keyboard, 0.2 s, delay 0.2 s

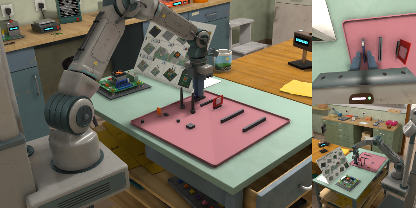R 137 586 1391, 0 100 0, 65 0 -76, 16. Base. Camera 626, -2 41 91, 100 6 0

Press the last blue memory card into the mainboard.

> f2
